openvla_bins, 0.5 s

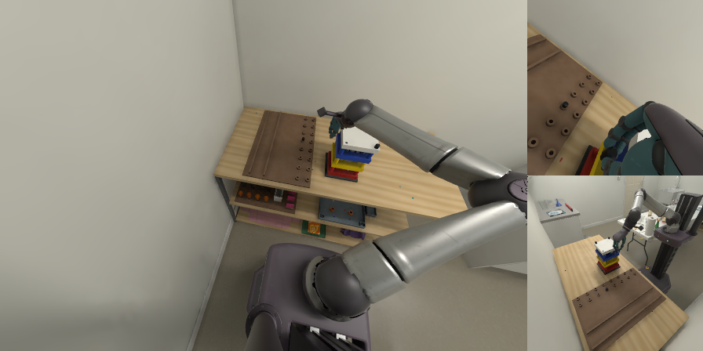R 300 -184 764, 1 50 87, 23 -84 48, 10, tips 16 33 124, 24 58 126, 6 59 126, -10 42 56, -22 42 51. Base. Camera 799, 0 -55 -84

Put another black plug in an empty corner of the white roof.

165 146 111 129 131 135 0 128 128 128 128 128 128 128 128 128 128 128 128 128 128 128 128 128 128
